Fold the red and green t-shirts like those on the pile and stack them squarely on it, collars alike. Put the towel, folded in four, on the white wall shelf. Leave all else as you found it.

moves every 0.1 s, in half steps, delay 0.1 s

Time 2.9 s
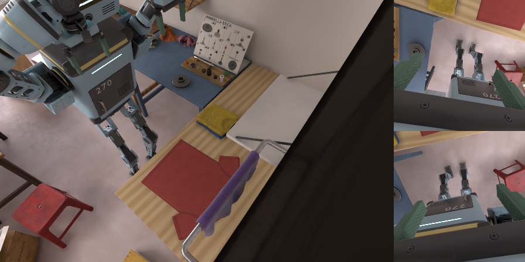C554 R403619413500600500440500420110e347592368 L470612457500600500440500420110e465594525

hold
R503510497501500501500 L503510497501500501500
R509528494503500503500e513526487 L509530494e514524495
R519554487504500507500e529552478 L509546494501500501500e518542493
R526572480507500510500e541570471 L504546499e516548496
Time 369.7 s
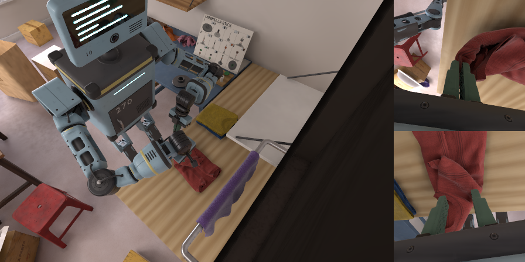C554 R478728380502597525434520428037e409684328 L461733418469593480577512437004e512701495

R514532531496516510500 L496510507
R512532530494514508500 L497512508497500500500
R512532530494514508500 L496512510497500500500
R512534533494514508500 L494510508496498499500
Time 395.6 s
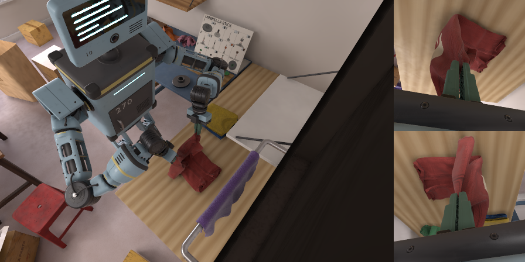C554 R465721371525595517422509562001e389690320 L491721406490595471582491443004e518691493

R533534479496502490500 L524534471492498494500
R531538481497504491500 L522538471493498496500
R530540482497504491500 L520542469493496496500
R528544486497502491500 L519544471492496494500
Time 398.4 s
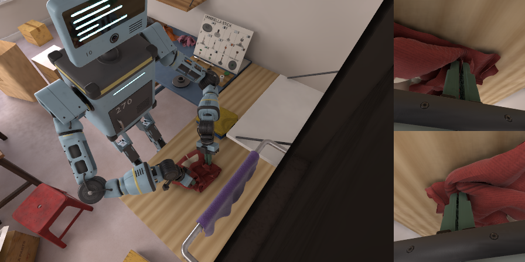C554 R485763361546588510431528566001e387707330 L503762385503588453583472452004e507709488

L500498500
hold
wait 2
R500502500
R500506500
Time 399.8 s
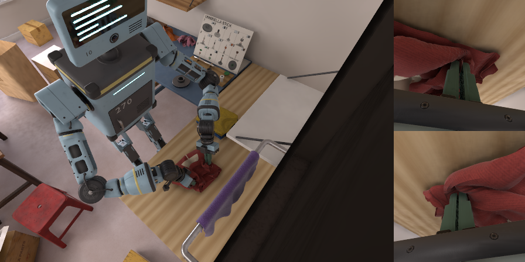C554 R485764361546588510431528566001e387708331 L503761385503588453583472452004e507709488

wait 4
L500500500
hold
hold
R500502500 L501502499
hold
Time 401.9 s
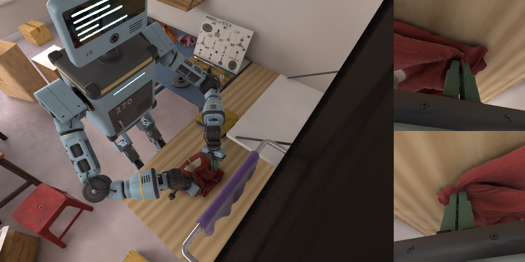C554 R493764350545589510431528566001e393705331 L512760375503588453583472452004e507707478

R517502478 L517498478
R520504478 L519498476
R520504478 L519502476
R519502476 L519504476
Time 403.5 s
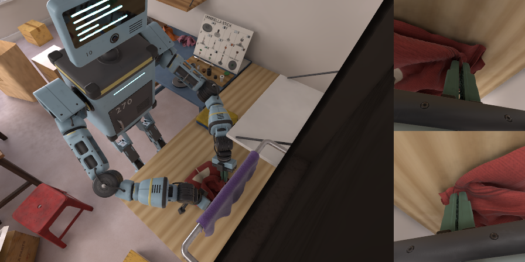C554 R505764335546588510431528566001e404701334 L523760360503588453583472452004e505702461

R482440504493502496500 L491456514496498493500
R479442507493504496500 L488456517497498494500
R476446507 L487456518499498493500
R474446508497502497500 L484454521500498494500
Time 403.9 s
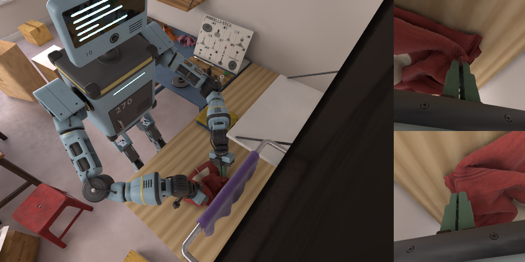C554 R500751336549587505433534566001e398698328 L521750364508587451583467454004e508701467

R473446512497500500500 L480452522
R469448514 L480452525503500500500
R466448517500500503500 L477450528
R463450517500500503500 L473450529503500500500
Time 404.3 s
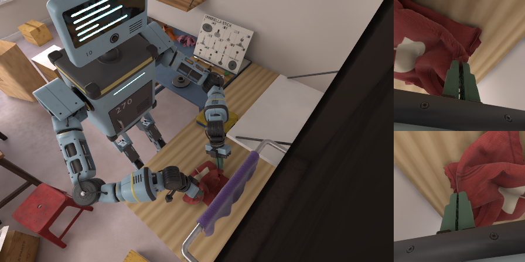C554 R494739339549587504433535566001e392694323 L517740369510587452582466454004e511699472

R463452519500498503500 L470452532504500501500
R460454519500498503500 L468454534
R459460521500500506500 L468458534504502501500
R459464524500500506500 L466462534504502501500
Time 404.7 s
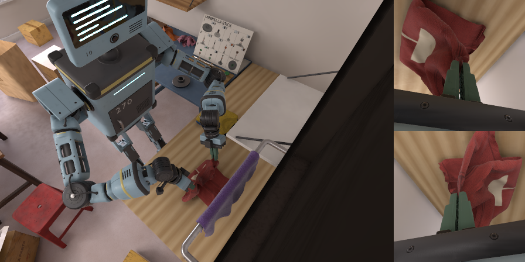C554 R485729343547588504432533565001e386691319 L510729376509588454582467453004e514695477

R456468526503498506500 L464466535506502503500
R453468526504496507500 L463468536506502506500
R450468526503498509500 L460468539507502507500
R450472529503498509500 L459472541508502506500
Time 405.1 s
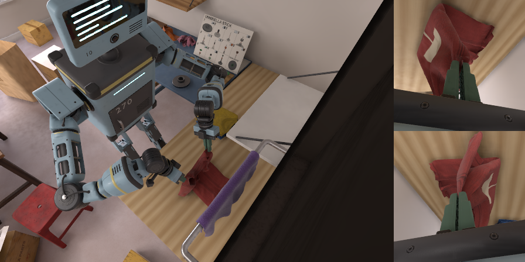C554 R475722349543590506430529565001e382688317 L502722384506590458582471451004e516693480

R450476532504496510500 L456476540507504504500
R450480532504496510500 L454478539506504506500
R450486532503498509500 L456486538507502507500
R452492533504498507500 L456494538508502506500
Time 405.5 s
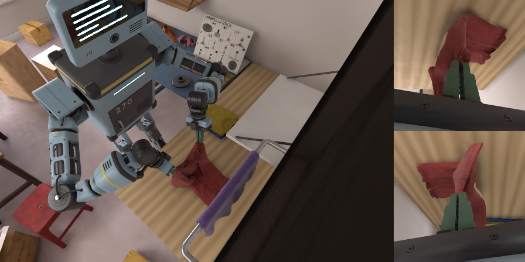C554 R464717355536593509426523564001e379685315 L492717393502592462582477448004e517691482

R453504532504498507500 L454504536507502504500
R453514532501498507500 L454514536506502503500
R454524533500498506500 L454524536506502503500
R454530533500500506500 L454530536506502503500
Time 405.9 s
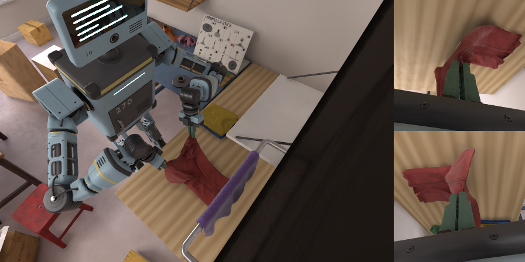C554 R454718362531594510424518563001e375685314 L483718401499594467582482446004e517692484

R454536533503500506500 L457536533506502503500
R457540531503498506500 L459540532506502503500
R460542531501498504500 L460540531
R463542528500498503500 L461540529503500503500
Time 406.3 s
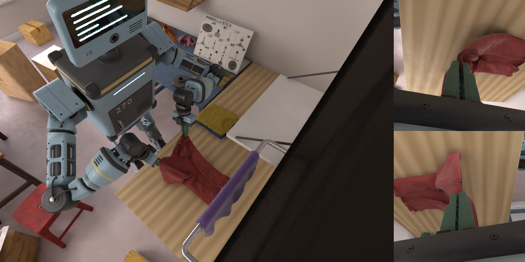C554 R444726369528595512423515563001e370689315 L473726408497595470581485444004e515697487

R464542526500500503500 L463542528
R464544526 L464544526
R466548525 L466548525
R467552524 L467552524
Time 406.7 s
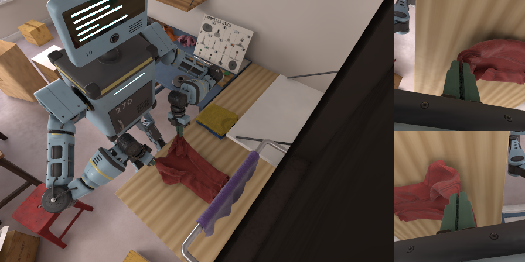C554 R436736375526596512423513563001e365694317 L465736414496596471582487444004e511703491

R471554522 L471554522
R476554518 L474554520
R479556515497500497500 L480556517500500497500
R481558513496500496500 L483558514497500494500
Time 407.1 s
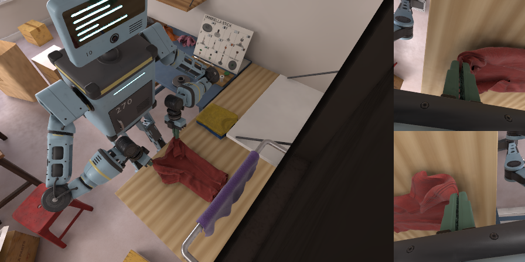C554 R430747380527596512423514563001e360700320 L459747419496596471582487444004e507709496

R486560511494502494500e479520515 L486558511496498493500
R489558508494502491500e479518515 L489558508493498493500
R493538504 L493538504
R497514500 L497514503499500499500
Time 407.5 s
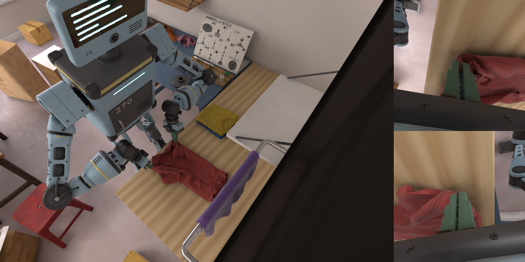C554 R427760382531595508425520563001e355704324 L456760421501595468582481445004e502713501

hold
hold
R500500500
hold
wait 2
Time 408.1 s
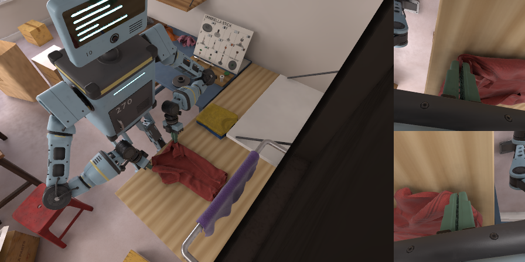C554 R427760382532595508425520563001e354705324 L456760421501594467581480446004e501714501

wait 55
R493502510501500504500 L496502513503500503500
R484502518504498507500 L488502522507502507500
R479504521506498509500 L483504525507504510500
R477506517507498510500 L480504522507504510500
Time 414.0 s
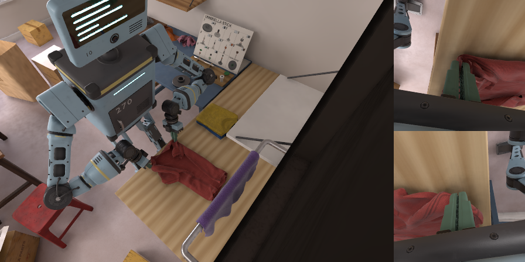C554 R426761384529595510424517563001e354705325 L455761423499595469582483445004e501714503

R476506515507496510500 L476506521508502511500
R474506514508496509511 L477506520507502510510
R483504511506498506500 L486504514506502506508
R490500507501500501518 L491502508503502503518
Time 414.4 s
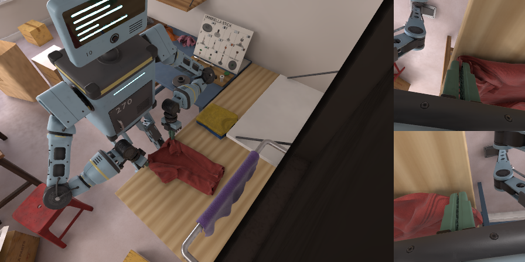C554 R420762387522596515421508561006e353705325 L451762428491596474581492442006e501714505

R493498507 L493498504500500500500
R491496506500500500508 L491496506500500500510
R491490506501500504500 L490490507503500503500
R490482504504498507508 L491482508506502506508
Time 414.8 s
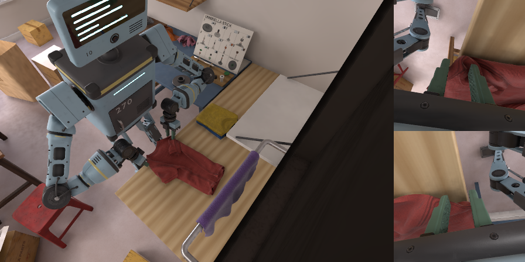C554 R418762389521596516421507561032e352706325 L449761429490596475581493442031e500714505

R493472504507496507500 L496472507506504509500
R494466503507496510500 L499466504506504509500
R497476500 L500478503506502506500
R500492500503500503500 L500492500503500503500
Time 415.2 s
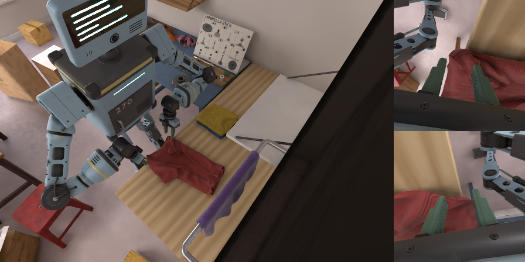C554 R416756389515597520420500560040e354704323 L448756431484597480580500440039e502713504

hold
hold
hold
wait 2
R509486492500490500490 L509486494499510501490
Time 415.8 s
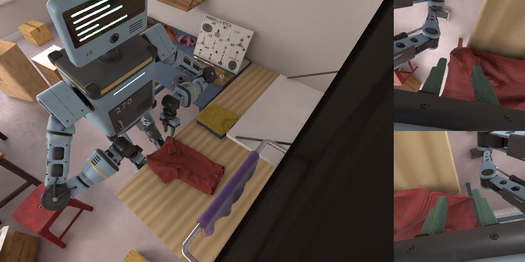C554 R416755389514597522420498560040e354703323 L448755431483597481580502440039e502712503

R514472483500478500500 L520472489499520501500
R519466479501474499500 L526468486500526500500
R520470480501476499500 L524470488500526500500
R519470482503476500500 L523472486499526501500
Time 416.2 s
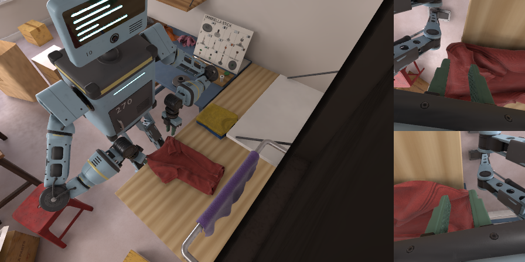C554 R419750387512597523413499549030e357700320 L451750429481597482572502430029e506708501

R519472482501474501500 L523474486499524501500
R521474482500474500500 L523474486499524501500
R521476482501474499490e524476488 L523476486500526500490
R520478483501474499500 L523480483500524500500
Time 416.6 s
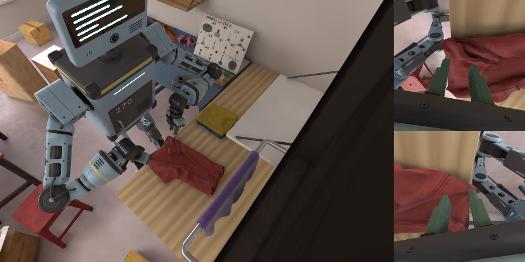C554 R423744383507596526405498532030e361695318 L456744426477596485557501418029e511703498

R520482483500476500500 L521482482497524500500
R521482485499476496500 L523482483496524499500
R523484483499476493500 L521484485494524497500
R523484483497476491500 L520484483493524496500
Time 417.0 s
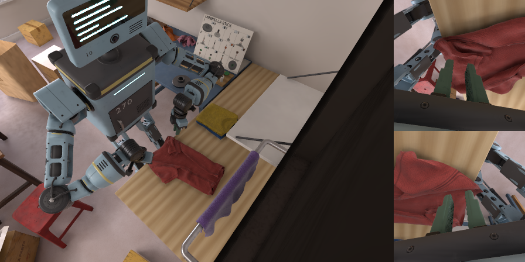C554 R428740379504596527401500513020e366691316 L461740423475596488541500409019e514699495

R523486483497476491500 L521484482493524496500e511478489
R523486486499476493500 L523486480494524494500
R524486485497476494500 L521488482494524494500
R524486485496476493500 L521488482493524496500
